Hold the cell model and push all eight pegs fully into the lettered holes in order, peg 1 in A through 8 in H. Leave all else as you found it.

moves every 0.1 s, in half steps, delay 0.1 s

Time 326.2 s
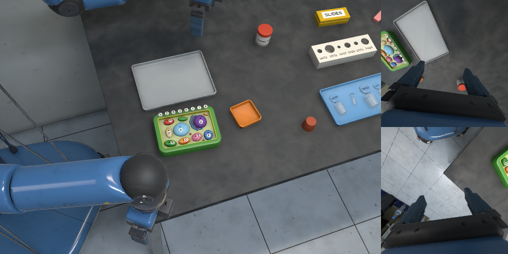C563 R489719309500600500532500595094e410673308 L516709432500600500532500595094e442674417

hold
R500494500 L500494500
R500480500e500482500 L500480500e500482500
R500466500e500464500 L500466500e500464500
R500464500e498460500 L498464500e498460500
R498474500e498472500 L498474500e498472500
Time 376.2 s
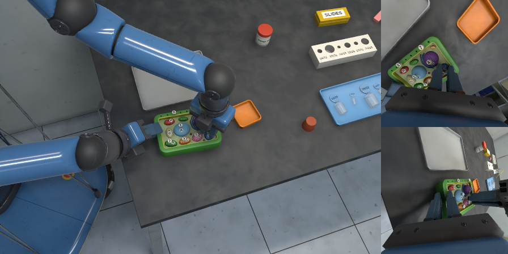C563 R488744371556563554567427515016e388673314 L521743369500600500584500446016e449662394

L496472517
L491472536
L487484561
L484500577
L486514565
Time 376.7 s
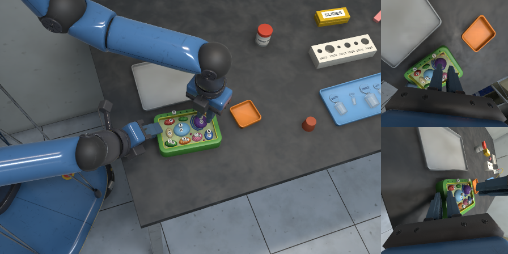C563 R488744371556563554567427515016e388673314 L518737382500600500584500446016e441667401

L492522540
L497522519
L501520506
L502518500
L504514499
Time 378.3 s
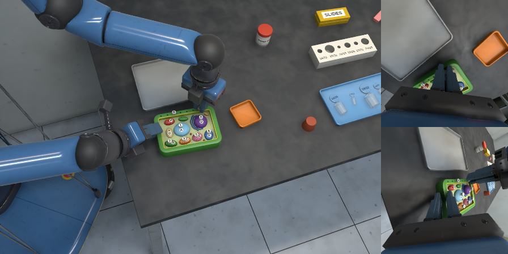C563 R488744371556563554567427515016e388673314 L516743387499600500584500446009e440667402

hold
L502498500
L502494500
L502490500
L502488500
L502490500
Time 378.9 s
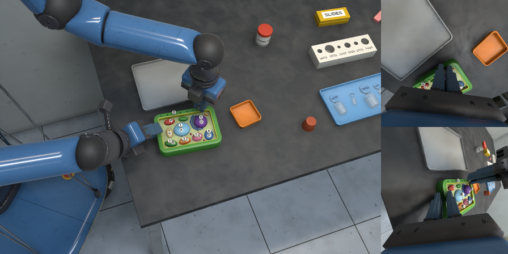C563 R488744371556563554567427515016e388673314 L516742387500600500584500446009e440668402

L502492500
hold
hold
hold
L502492500
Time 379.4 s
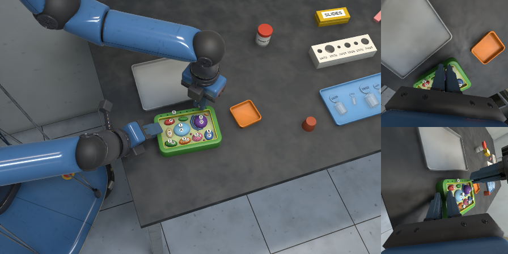C563 R488744371556563554567427515016e388673314 L516739387500600500584500446009e439668402

L502482498
L495476493500506500500
L484478486500516500500
L470488474500524500500
L460496466500532502500
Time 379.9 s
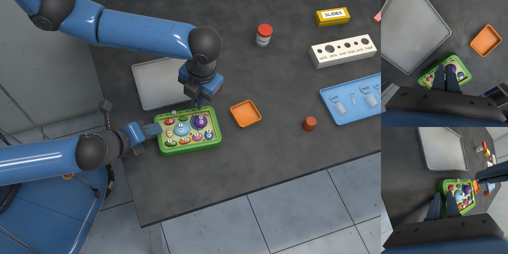C563 R488744371556563554567427515016e388673314 L513734385500600500580500439009e437669402

L458500464500536502500
L458502464500536500500
L458504462498534500500
L460506464498532502500
L469516472500526502500
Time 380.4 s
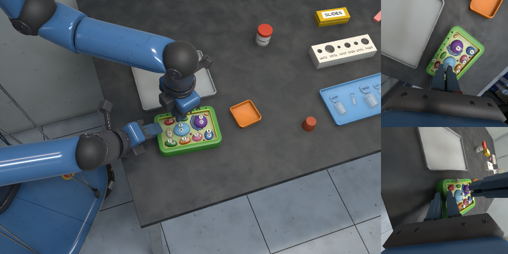C563 R488744371556563554567427515016e388673314 L501734375500600500556500417009e427672402

L481526483500518500500
L495524493
L500516498
L502508500
L502508500
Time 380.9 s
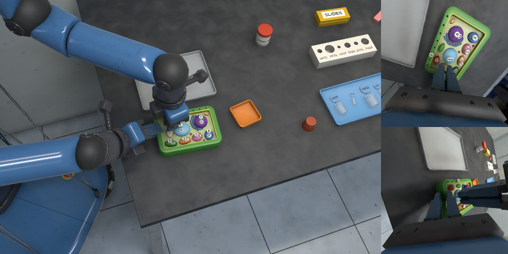C563 R488744371556563554567427515016e388673314 L497739371500600500546500411009e424673401

L502508500
L502508500
L502506500
hold
hold
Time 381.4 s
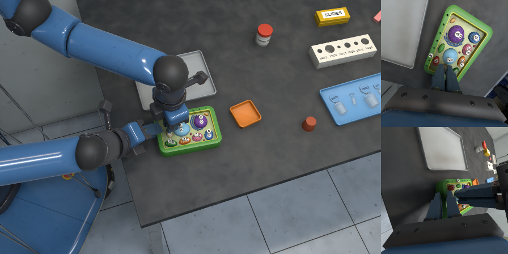C563 R488744371556563554567427515016e388673314 L497740371500600500546500411009e424673401

L502508502
L502514502
L502518500
L502518500
L502516500
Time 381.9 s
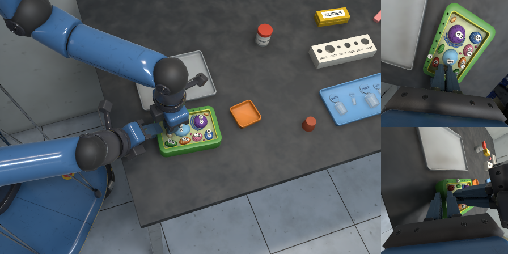C563 R488744371556563554567427515016e388673314 L497743371500600500547500411009e425672401

L502514500
hold
hold
L502508502
L502504502500500502507
L502502500
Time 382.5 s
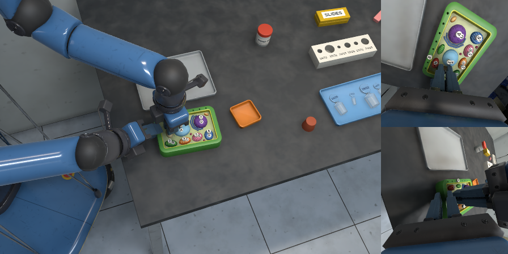C563 R488744371556563554567427515016e388673314 L497743371500600500546500411009e425672401

hold
hold
L502498500
L502490500
L504480501
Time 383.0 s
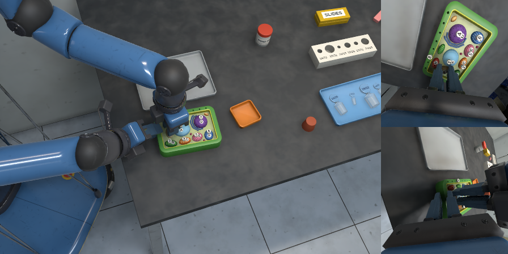C563 R488744371556563554567427515016e388673314 L497743371499600500546500411016e425672401

L506478511
L508480525
L508490539
L510500549
L508508541
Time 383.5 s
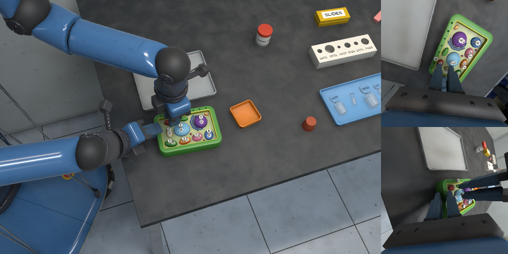C563 R488744371556563554567427515016e388673314 L498738376500600500547500411016e424673403

L506512525
L504516512
L505518503
L504516499
L504514499
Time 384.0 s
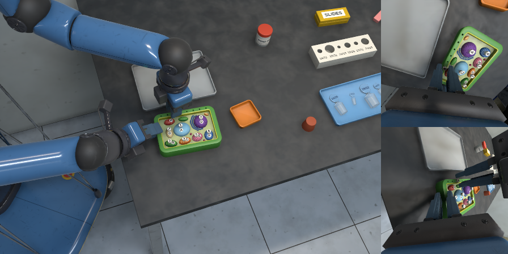C563 R488744371556563554567427515016e388673314 L499741383499600500546500411016e423673404

hold
hold
L502502500500502500492
hold
L502502500500500500500
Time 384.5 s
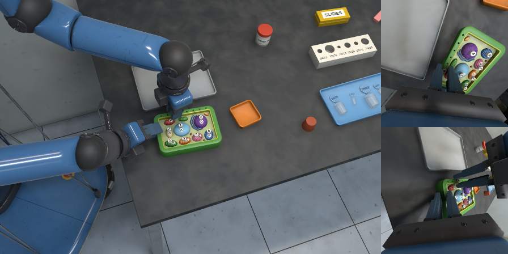C563 R488744371556563554567427515016e388673314 L499743383500600500546500411016e424673404

hold
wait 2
L502498500500500500497
L502492500
L502490500
L502488500
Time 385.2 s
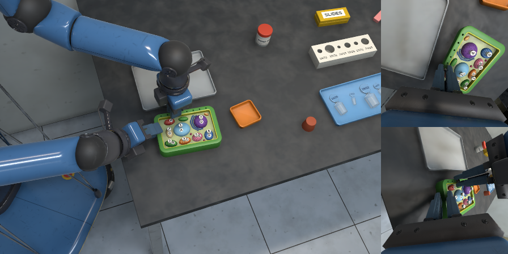C563 R488744371556563554567427515016e388673314 L499742382500600500546500411009e423673404

L502490502
L502492502
hold
L502500500
hold
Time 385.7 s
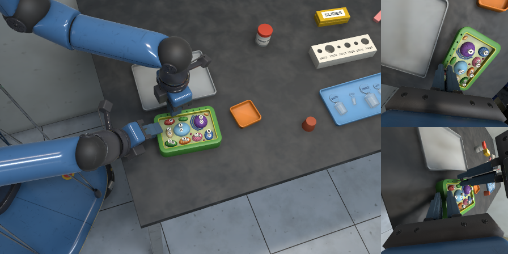C563 R488744371556563554567427515016e388673314 L499739382500600500546500411009e423673404

hold
L502492500
L502482500
L499480496
L495482491
L489490481
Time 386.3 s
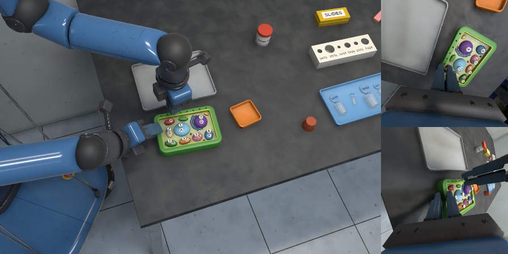C563 R488744371556563554567427515016e388673314 L499736382500600500546500411009e423673404

L486500478
L489512481
L494520489
L499520494
L502514498
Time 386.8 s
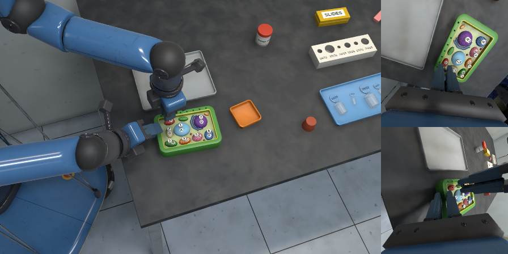C563 R488744371556563554567427515016e388673314 L496738377500600500546500411009e421673404

L502508500
L502506500
L502508500
L504510501
hold
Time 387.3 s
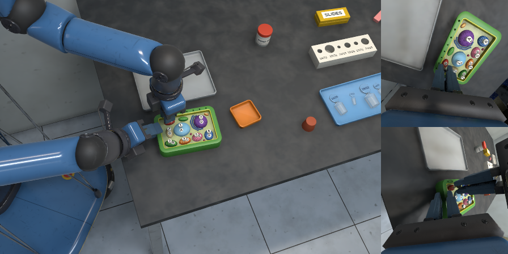C563 R488744371556563554567427515016e388673314 L496739377500600500546500411009e421673404

L502504502
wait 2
L502508500
L502514500
L502518500
L502518500
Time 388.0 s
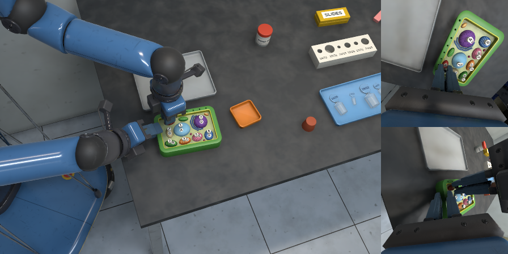C563 R488744371556563554567427515016e388673314 L496741377500600500546500411009e421673404

L502516502
L502512502
L502512502
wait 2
L502508500
R494518499497498507510 L502504500500498500506
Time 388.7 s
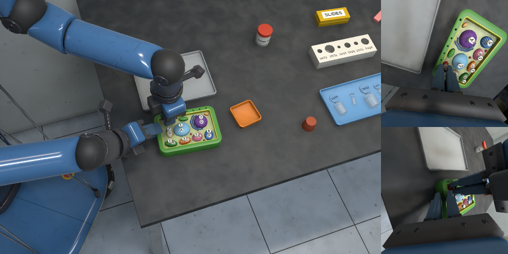C563 R488744371556562554567427515016e388673314 L496743377500600500546500411009e422673403

L502502500
R494518501499500506500
hold
R500510500 L502498502
R498500500499500504497 L502490502
